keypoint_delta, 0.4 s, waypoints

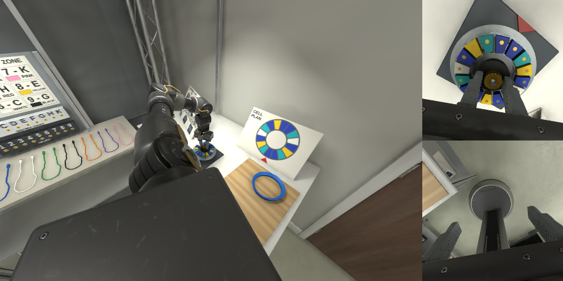R 268 389 -67, 0 100 0, 39 0 -92, 110. L -45 634 670, 0 100 0, -91 0 41, 33. Base. Head 67 41. Camera 721, 0 66 75, 100 0 0

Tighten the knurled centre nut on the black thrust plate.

R500500500 L499500500509501475494500527 B500500500
